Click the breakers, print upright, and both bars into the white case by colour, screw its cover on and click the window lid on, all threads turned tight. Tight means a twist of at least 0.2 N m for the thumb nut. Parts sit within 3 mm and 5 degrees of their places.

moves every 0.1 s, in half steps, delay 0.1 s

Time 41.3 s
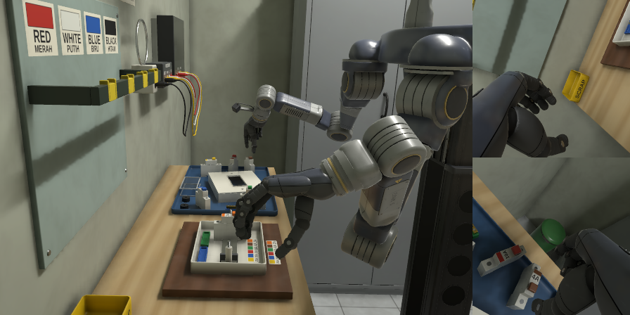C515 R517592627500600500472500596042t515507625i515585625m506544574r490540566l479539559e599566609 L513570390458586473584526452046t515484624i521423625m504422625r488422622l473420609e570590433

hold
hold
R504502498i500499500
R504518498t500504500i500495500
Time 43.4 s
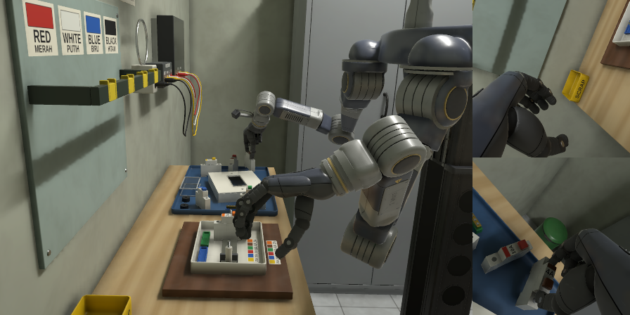C515 R517595627500600500472500596025t515518624i515572625m506544569r490540561l479540555e600569607 L513570390458586473584526452046t515484624i521423625m504422625r488422622l473420609e570591432

R500424465504494505500e481472521
R497440438508490509500m500500497r500501497l500501498e484488509
R496464415511486515500e489508494
R496484399515482520500t502517497i502483496m500500497l500501498e495520485
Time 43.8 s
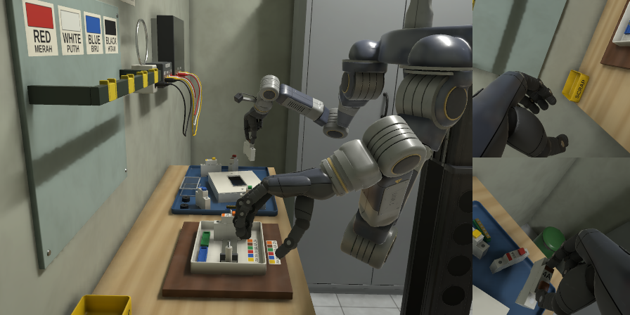C515 R516580617495600504467494594022t515520624i515569625m506544566r490541558l479541553e596564611 L513570390458586473584526452046t515484624i521423625m504422625r488422622l473420609e570591432

R496494395514480522500m500501498r499501499e498526481
R494494396513480525500e496524480
R495496398513478525500e495520483
R496496399510476524500m500500499r500501499e494516485
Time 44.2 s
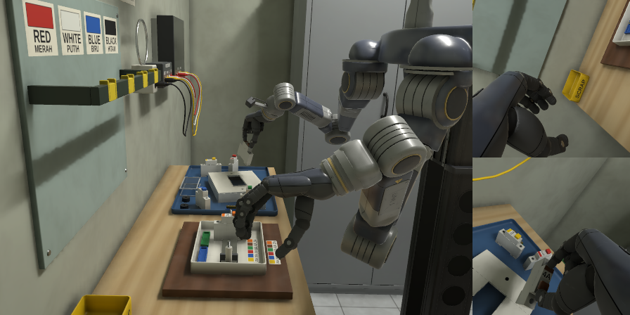C515 R513579594476596513456477587022t515520624i515569625m506545563r490542557l478541551e595569607 L513570390458586473584526452046t515484624i521423625m504422625r488422622l473420609e570591432

R496496401506476524500e488514488
R494496400503474523500e482512488
R494496400502472519500e471512489
R494494400499472513500e459512485
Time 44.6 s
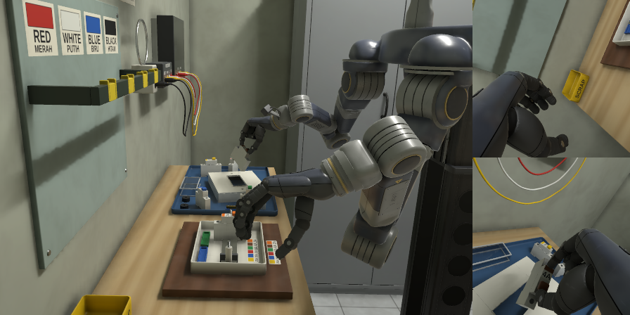C515 R511578572457590511445464575022t515520624i515569625m506545562r490542556l478541551e592572604 L513570390458586473584526452046t515484624i521423625m504422625r488422622l473420609e570591432

R492494401499472507500e447514477
R491494399498470501500e441516469
R491494399497470499500e440518463
R491494399496470500500e442516457
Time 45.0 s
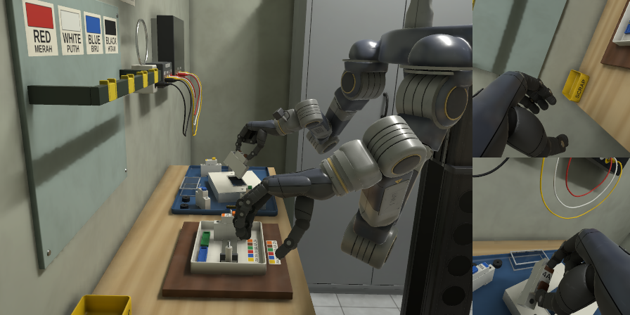C515 R508577549452588500431462562022t515520624i515569625m506545562r490542556l478541551e581575599 L513570390458586473584526453046t515484624i521423625m504422625r488422622l473420609e570590432

R492494401498472501500e442514456
R492494401498472501500e440510452
R489494400499472494500e431504443
R488494401503472486500e423496433
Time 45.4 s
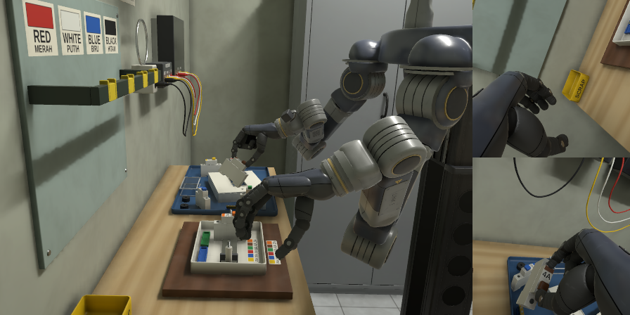C515 R506576526454588489419464546022t515520624i515569625m506545562r490542556l478541551e567578588 L513570390458586473584526452046t515484624i521423625m504422625r488422622l473420609e570591432

R487492399506472480500e416482427
R487492399508474479500e414470422
R489492398510476478500e419462419
R489490400512478477500e427456416
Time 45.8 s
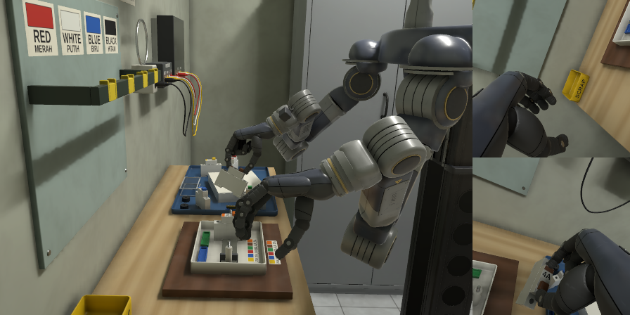C515 R503575503471595487407476527022t515520624i515569625m506545562r490542556l478541551e549575572 L513571390458586473584526452046t515484624i521423625m504422625r488422622l473420609e570591432

R489490400514478477500e438452413
R489492398514478477500e448450411
R489498398513480479500e461450410
R489504404512484482500e474456415
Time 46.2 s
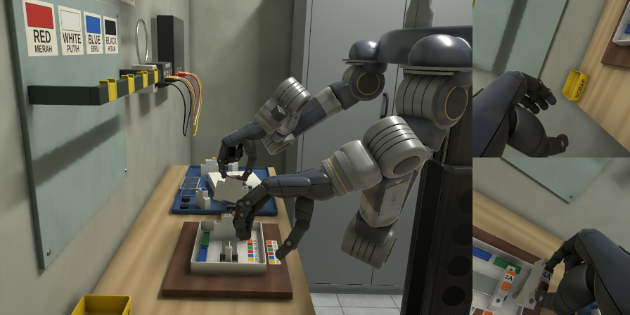C515 R501574481492599494401492509022t515520624i515569625m506545562r490542556l478541551e534564553 L513571390458586473584526453046t515484624i521423625m504422625r488422622l473420609e570591432

R493512433508488488500
R496520467504494494500
R499514492502498499500
R501504502
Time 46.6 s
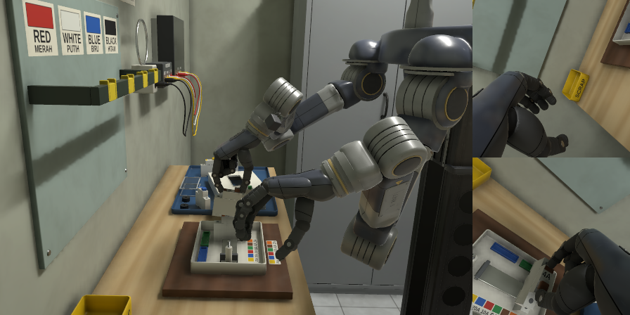C515 R499577468501600500400501502022t515520624i515569625m506545562r490542556l478541551e531558539 L513571390458586473584526453046t515484624i521423625m504422625r488422622l473420609e570591432

hold
hold
hold
hold
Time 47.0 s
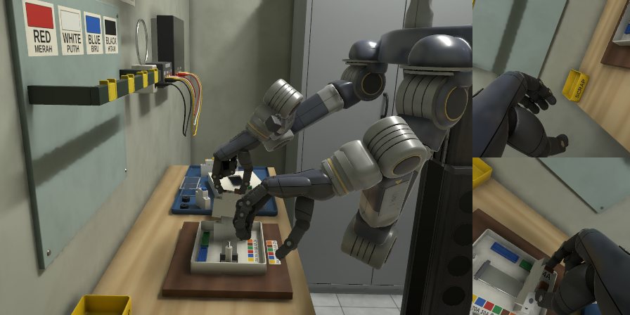C515 R499577468500600500400500502022t515520624i515569625m506545562r490542556l478541551e531558539 L513571390458586473584526452046t515484624i521423625m504422625r488422622l473420609e570591432

hold
R502498506
Rt500517496i502483495
hold
hold
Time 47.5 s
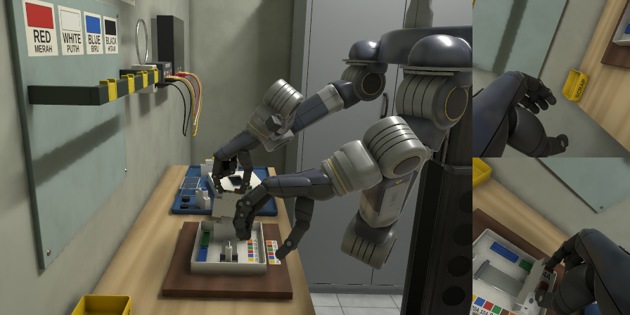C515 R499577468500600500400500502022t515520624i515569625m506545562r490542556l478541551e531558539 L513570390458586473584526453046t515484624i521423625m504422625r488422622l473420609e570591432

R495514498503500488500
R491530493507500475500
R493538494507500482500
R499538498508500494500
